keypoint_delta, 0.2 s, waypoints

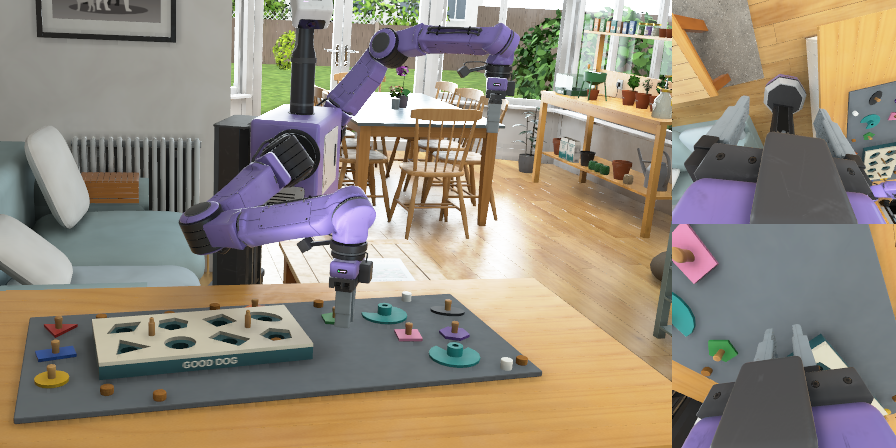R 45 581 1460, 0 100 -1, -21 -1 -98, 25. L 416 291 2105, 0 100 0, -17 0 -99, 94. Base. Camera 658, 1 26 96, 100 -5 0

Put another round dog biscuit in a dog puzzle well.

R500500500501499500501499500 L499500501501500500500500500 B500500563
